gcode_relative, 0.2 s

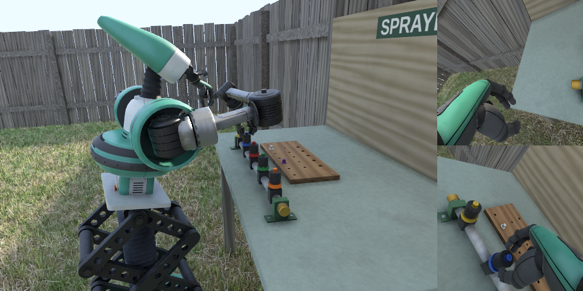R 492 119 134, 2 -1 -100, 99 17 1, 40, tips 15 19 125, 24 74 126, 6 74 126, -10 40 63, -22 39 57. L 459 476 214, 0 -1 -100, -92 -38 0, 30, tips 15 -24 124, 24 -69 126, 6 -69 126, -10 -40 66, -22 -39 60. Base. Camera -117 -974 485, 38 87 -31, 91 -41 -5

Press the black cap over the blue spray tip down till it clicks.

T1 G91 G1 X-0.6 Y0.0 Z6.2 A0.0 B0.0 C0.0 S40.1
T1 M100 (ring) 0.0 0.0 1.7
T1 M100 (little) 0.0 -0.2 0.9
T2 G91 G1 X0.0 Y0.0 Z0.0 A0.0 B0.0 C0.0 S29.7
